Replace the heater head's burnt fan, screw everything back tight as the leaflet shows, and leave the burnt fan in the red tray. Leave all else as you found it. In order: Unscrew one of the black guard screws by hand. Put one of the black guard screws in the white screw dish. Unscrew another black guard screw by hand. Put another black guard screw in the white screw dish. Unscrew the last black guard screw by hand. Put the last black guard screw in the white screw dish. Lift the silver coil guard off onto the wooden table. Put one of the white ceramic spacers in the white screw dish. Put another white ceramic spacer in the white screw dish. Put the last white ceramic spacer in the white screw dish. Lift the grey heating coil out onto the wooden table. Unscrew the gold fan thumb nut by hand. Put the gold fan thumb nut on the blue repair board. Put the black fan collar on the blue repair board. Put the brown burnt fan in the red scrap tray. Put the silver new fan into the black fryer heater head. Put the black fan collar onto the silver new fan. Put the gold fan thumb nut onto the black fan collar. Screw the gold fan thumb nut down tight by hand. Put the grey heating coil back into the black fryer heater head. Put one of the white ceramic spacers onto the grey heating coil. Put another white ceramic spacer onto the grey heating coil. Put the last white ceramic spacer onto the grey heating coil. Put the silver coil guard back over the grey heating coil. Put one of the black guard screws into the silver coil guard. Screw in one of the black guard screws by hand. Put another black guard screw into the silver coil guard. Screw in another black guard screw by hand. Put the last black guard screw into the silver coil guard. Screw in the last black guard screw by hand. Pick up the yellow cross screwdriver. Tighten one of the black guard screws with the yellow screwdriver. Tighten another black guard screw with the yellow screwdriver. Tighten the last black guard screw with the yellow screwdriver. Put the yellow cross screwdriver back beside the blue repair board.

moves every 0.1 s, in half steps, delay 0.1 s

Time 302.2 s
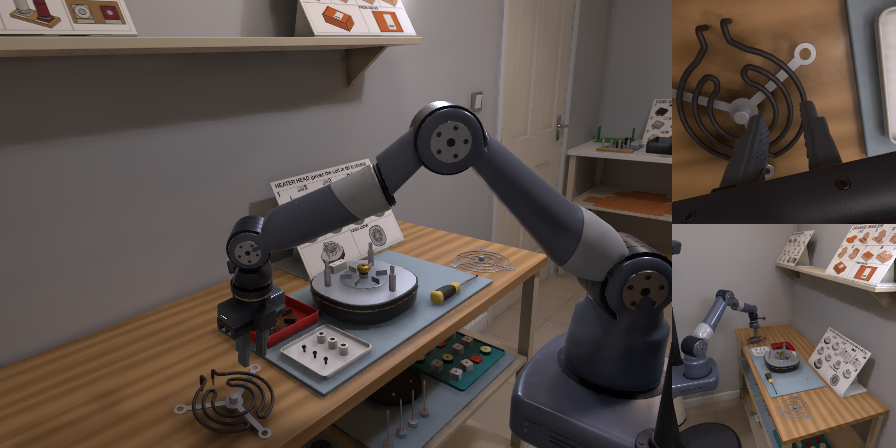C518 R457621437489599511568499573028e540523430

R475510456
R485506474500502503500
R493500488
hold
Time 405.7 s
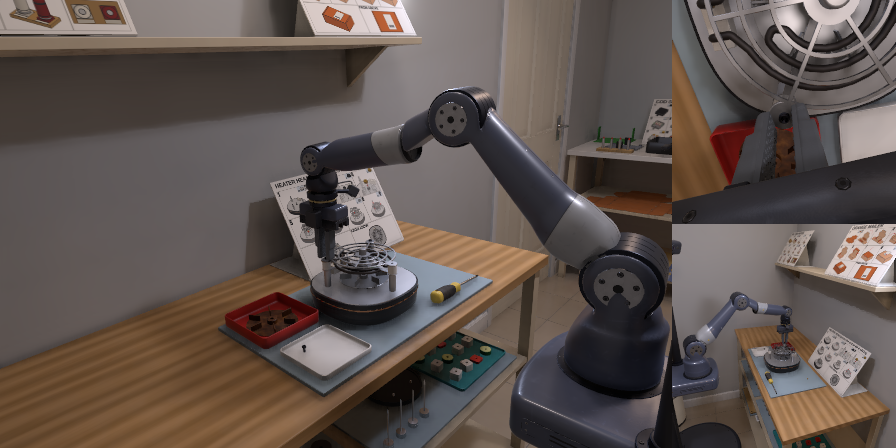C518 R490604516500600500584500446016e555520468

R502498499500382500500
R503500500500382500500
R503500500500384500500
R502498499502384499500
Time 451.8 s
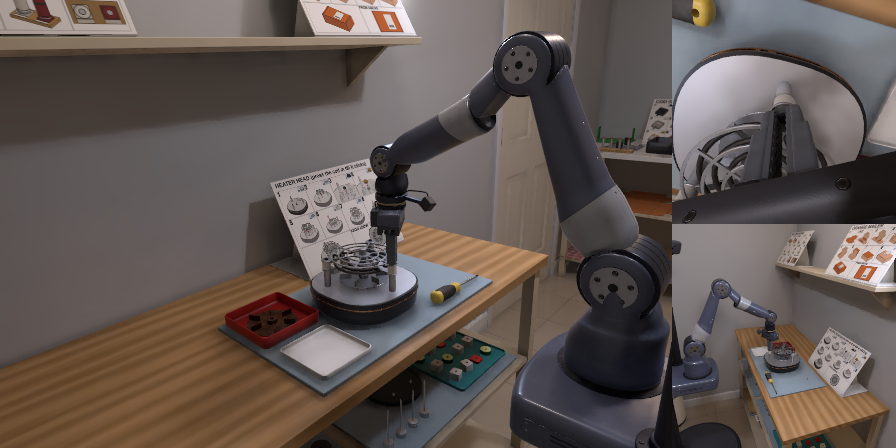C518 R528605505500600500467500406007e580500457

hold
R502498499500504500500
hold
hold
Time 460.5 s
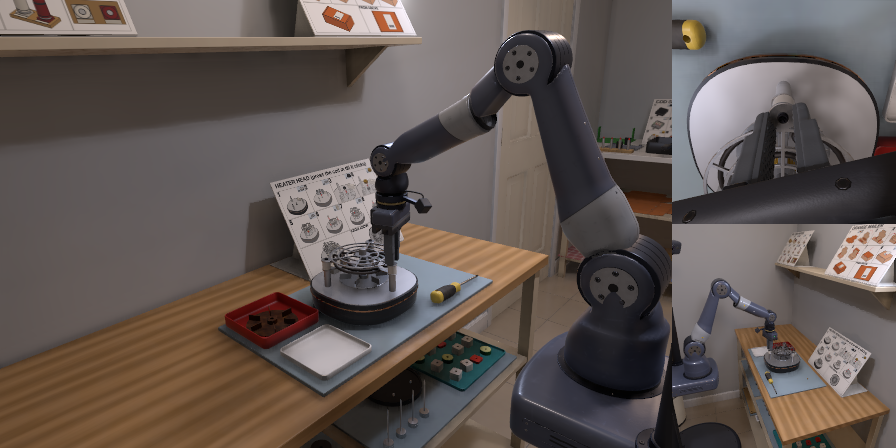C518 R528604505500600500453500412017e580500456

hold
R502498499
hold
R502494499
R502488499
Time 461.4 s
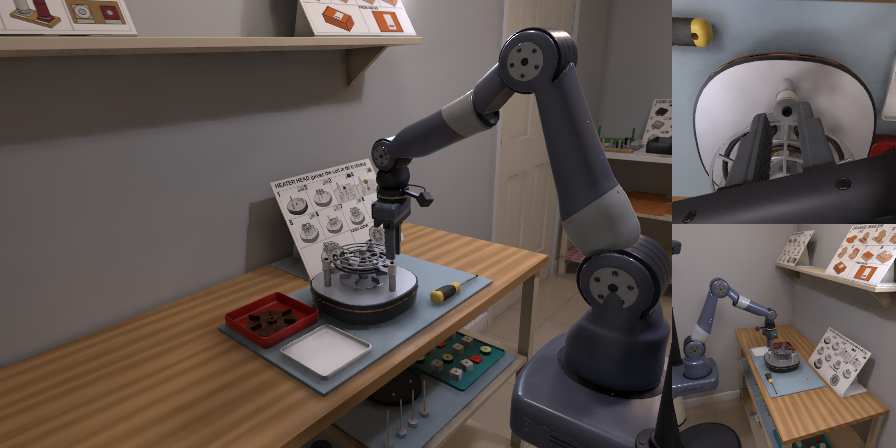C518 R529600506500600500456500410027e581499455

R554490519499456498500
R569502526499442498500
R574518529500432500500
R573534528500426500500
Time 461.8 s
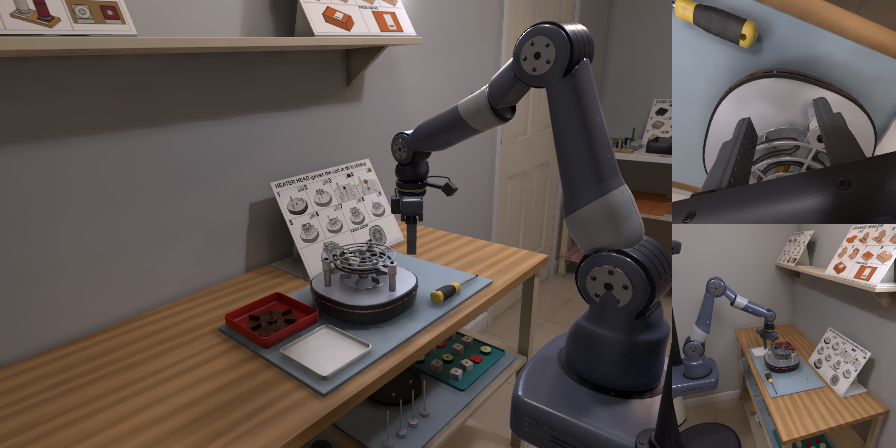C518 R541600511500600500492500400048e587497455

R565550524502426499500
R554562519502426499500
R544564515500430497500
R530560510502442499500
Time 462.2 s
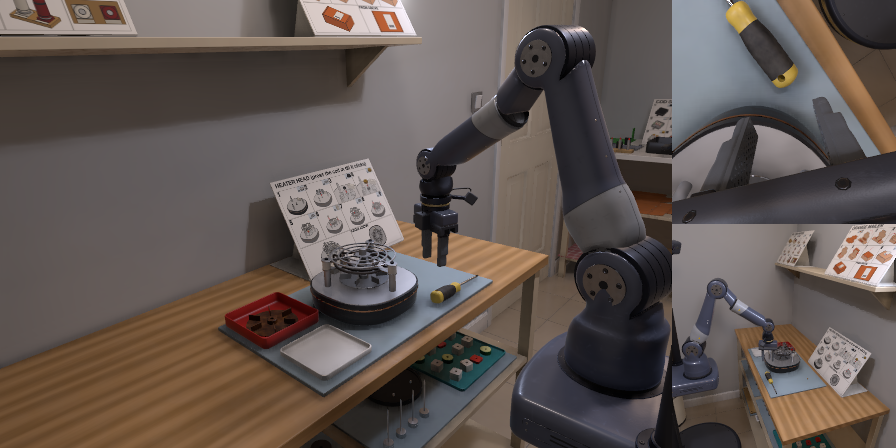C518 R555611516500600500547500412048e590498460

R519548506500458500500
R511532504500472500500
R507518502502484499500
hold
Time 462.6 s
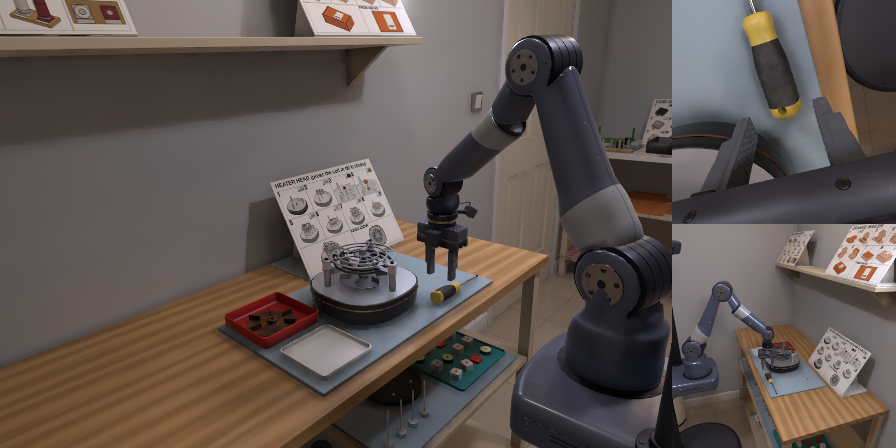C518 R558621517500600500570500429048e588501466

R502498499500498500500
R500498500
hold
R501502502
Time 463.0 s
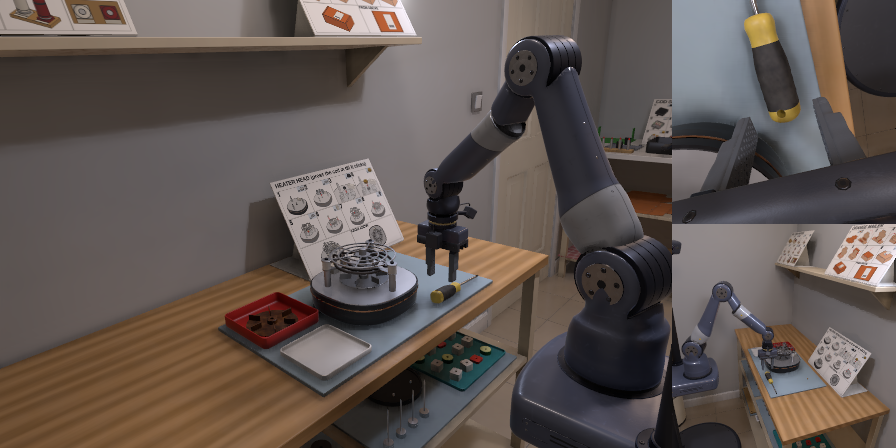C518 R558621517500600500571499430048e588501467

R505508504500502500500
R510518510500504500500
R512528513500504500500
R512536513501504502500
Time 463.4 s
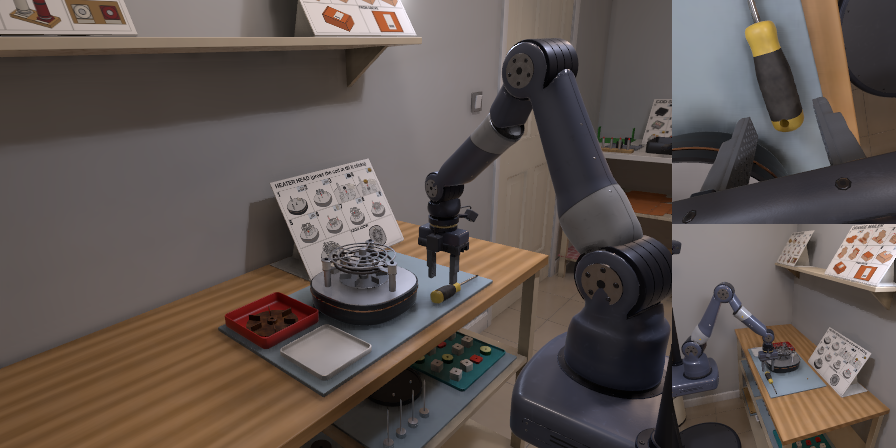C518 R560624519501600500570499429048e588503468

R510538510501504502500
R506536505
R502534503
R500530500
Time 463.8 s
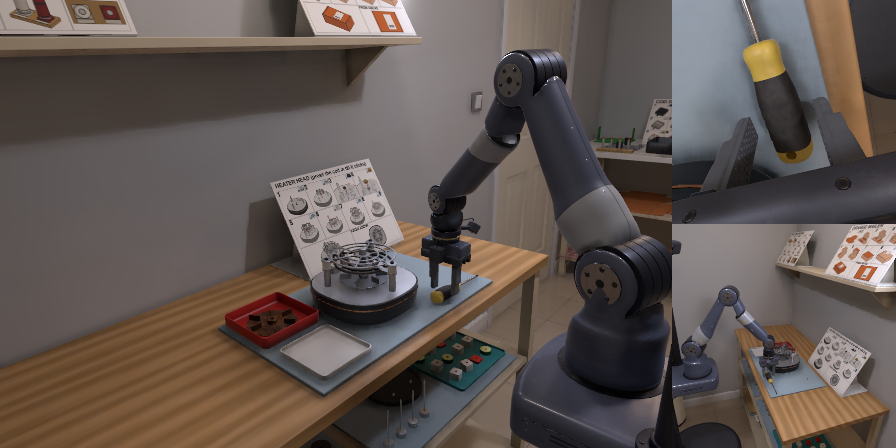C518 R561633521500600500569500427048e586506474

R502520499
R502510499
hold
hold
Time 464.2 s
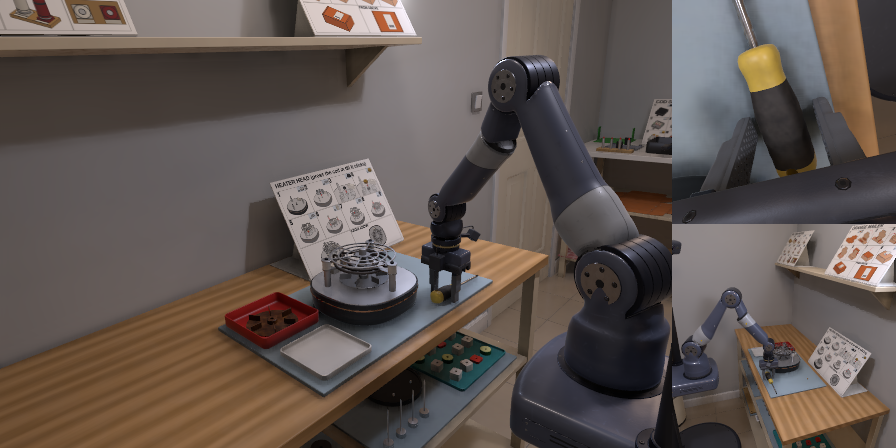C518 R561637521500600500569500427048e584509477

R502498499500500500460
R502498499500500500460
R502498499500500500460
R502500499500500500466
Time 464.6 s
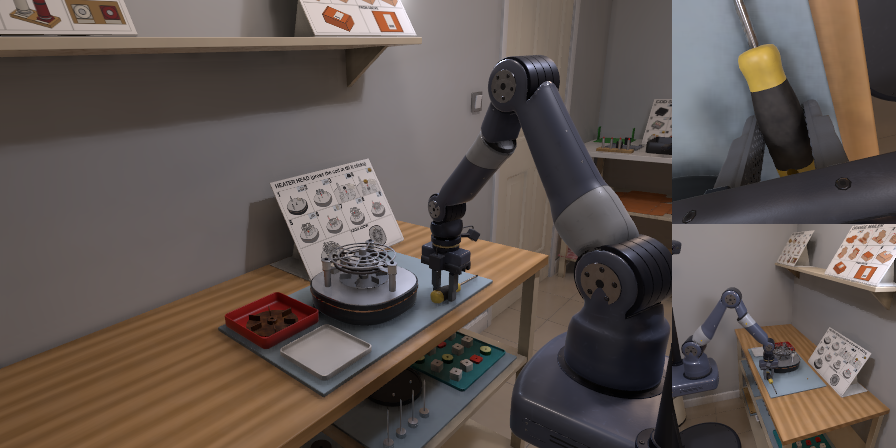C518 R561637521500600500569500427033e584509477

hold
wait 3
R500494500
R500488500
R502482499500494500500
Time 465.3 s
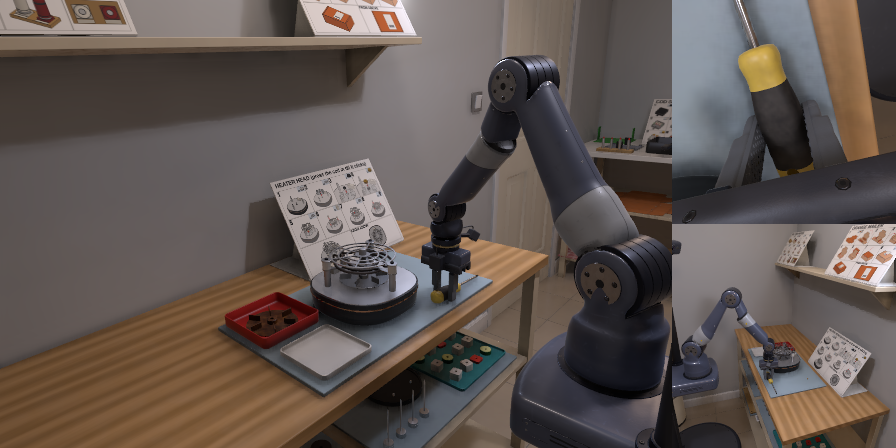C518 R561636521500600500569500427033e585509477

R506478498500486500500
R507478500500472500500
R511482502500460500500
R514490502502450499500
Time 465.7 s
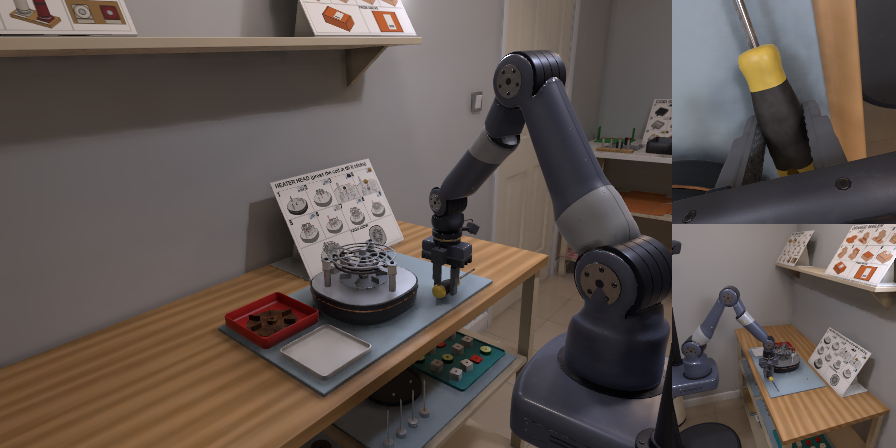C518 R562632521500600500577500436033e586507475

R516496501502442499500
R516498501499438498500
R518498501499436498500
R518500501502436499500
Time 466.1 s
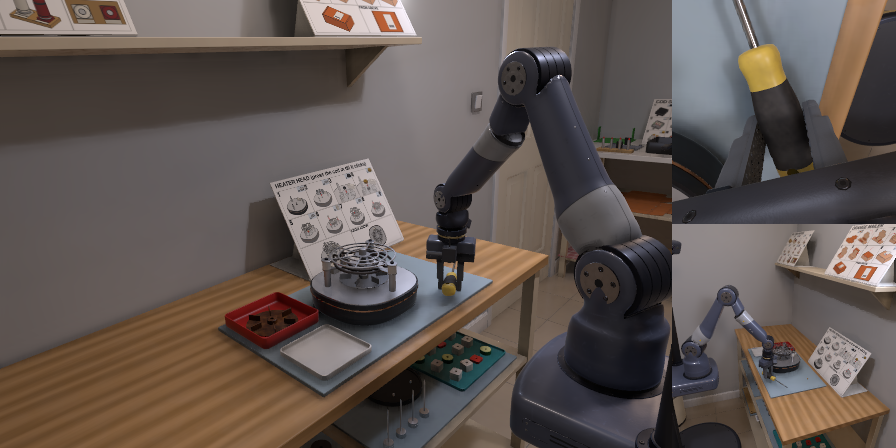C518 R565631521500600500596500474033e588506474

R516500501502438499500
R516502501500444500500
R514506502500450500500
R510510500500464500500
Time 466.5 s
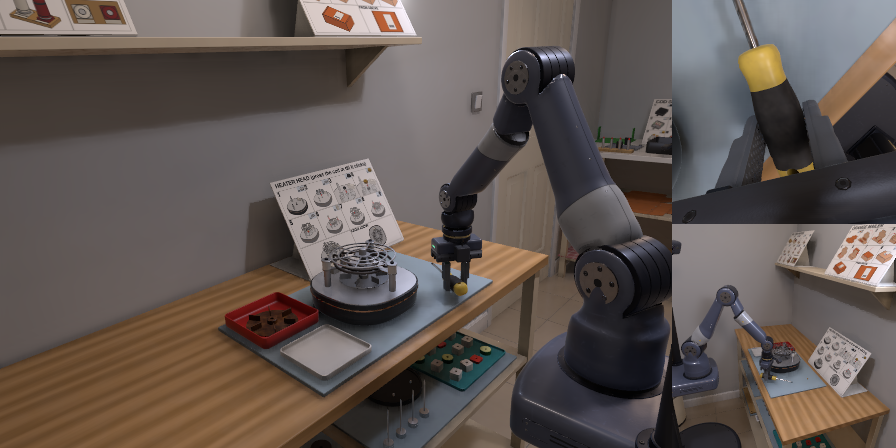C518 R568631522500600500598500520033e590505475

R506512501500478500500
R503512500500488500500
R502510499
hold
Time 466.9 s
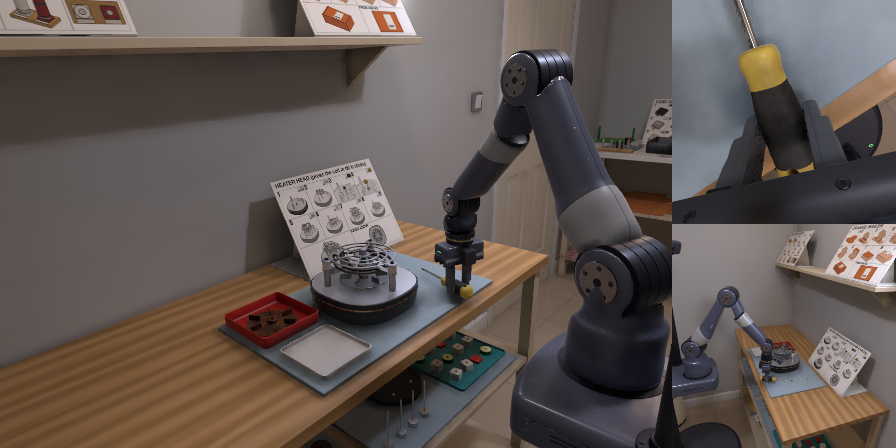C518 R570634522500600500592500539033e590507477

hold
hold
R502500499
R502504499
R502506499
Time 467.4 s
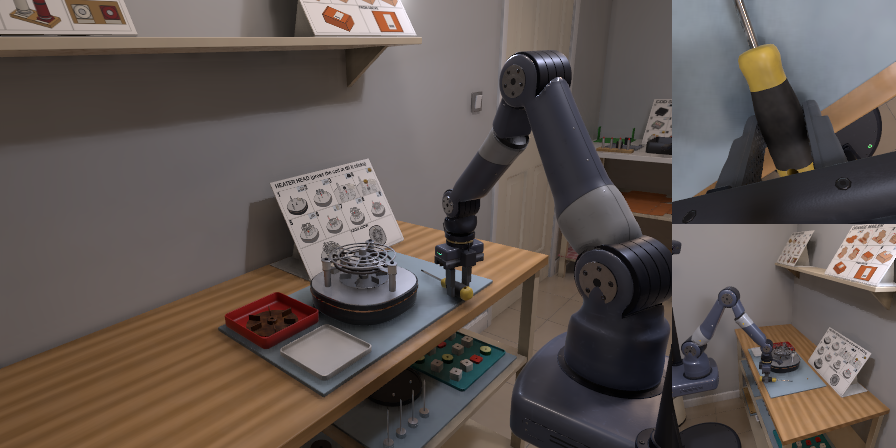C518 R570635522500600500592500539033e589507477

R500506500
R500504500
R500504500
R502506499
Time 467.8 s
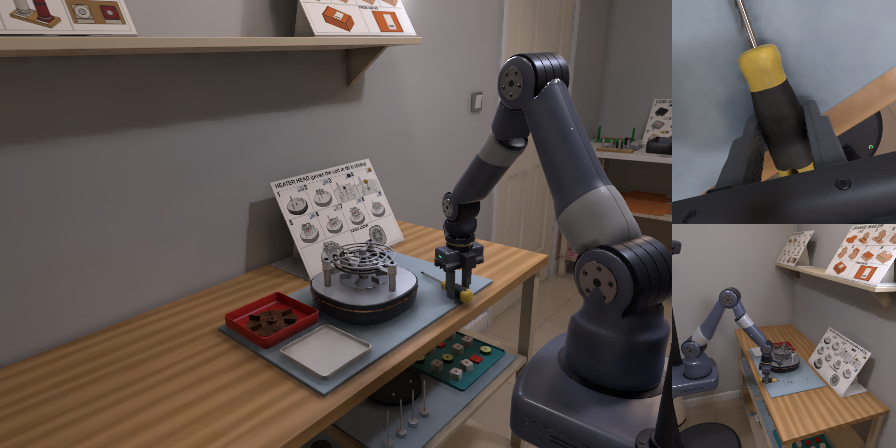C518 R570637522500600500592500539033e589508478

R502498499
hold
hold
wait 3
R500500500500500500513
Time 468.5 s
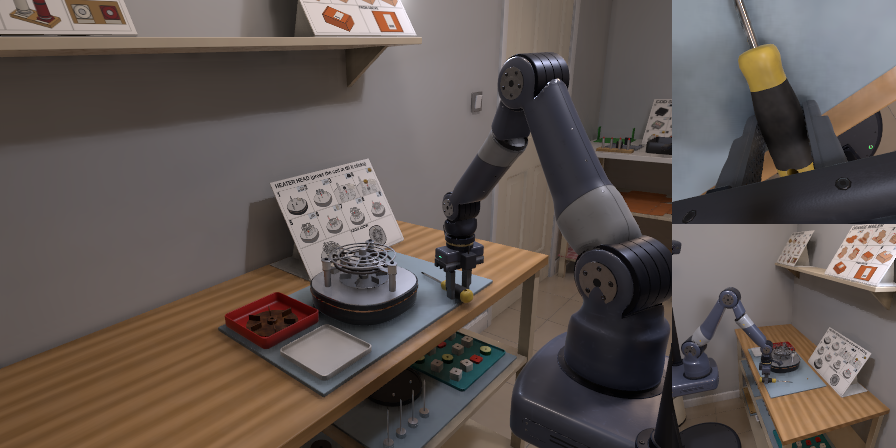C518 R570637522500600500592500539033e589508478

hold
R502498499
R502498499
hold
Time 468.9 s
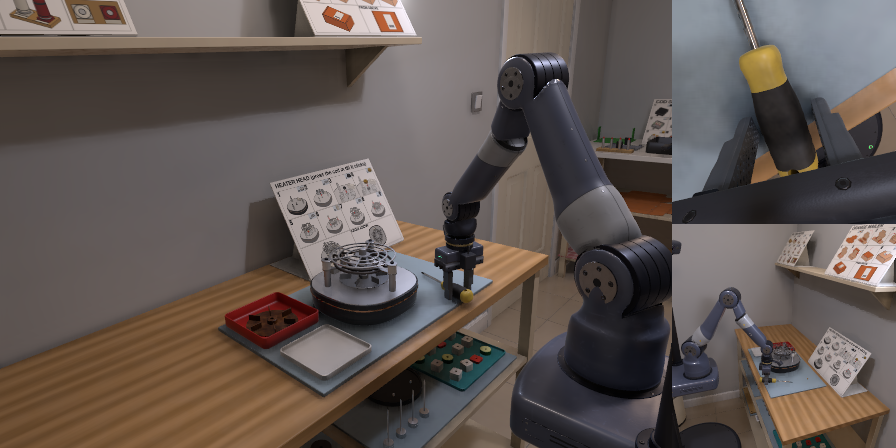C518 R570637522500600499592500539046e589508478

hold
R500500500507498502500
R500498503514498505500
R498498504522500509500
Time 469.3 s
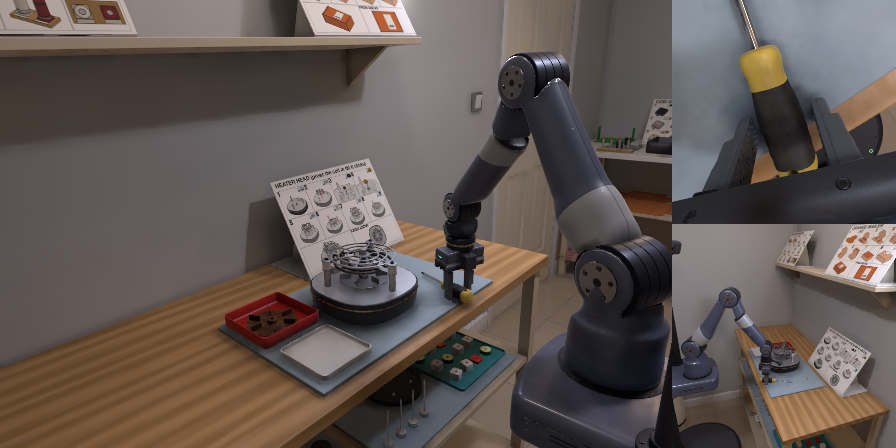C518 R570637522499600503592500540046e589508478

R499498506527500512500
R499496506531500514500
R498494507534500515500
R496496508535500514500
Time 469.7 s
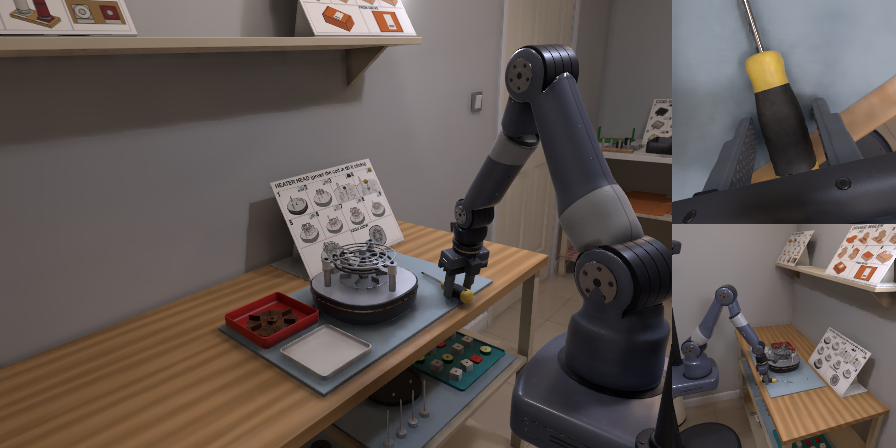C518 R569636524490597524592500540046e591505474

R496496508536500515500
R498496507535500516500
R498496507535500514500
R498496507535500514500
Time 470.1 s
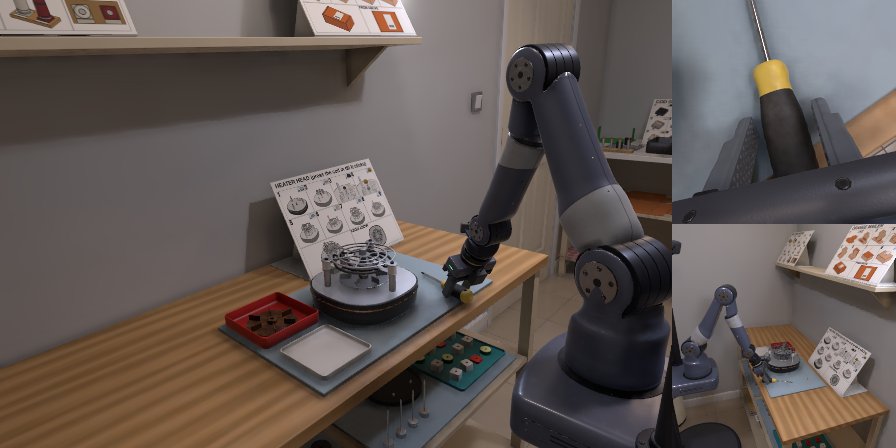C518 R568636525479585548592500540046e591504473

R498496507535500516500
R498496507535500516500
R498498507535500514500
R498498507536500515500
